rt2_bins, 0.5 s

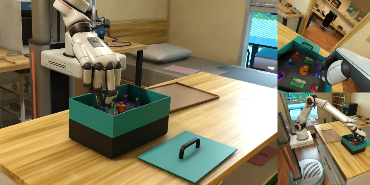R 643 -394 985, 4 0 -100, 99 -14 4, 1, tips 22 54 177, 34 76 178, 9 77 178, -14 60 79, -31 60 72. Base. Camera 1324 -1031 1314, -62 72 -31, 74 67 6

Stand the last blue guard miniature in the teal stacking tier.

0 128 128 109 128 128 128 255 128 128 128 128 128 128 128 128 128 128 128 128 128 128 128 128 128 128
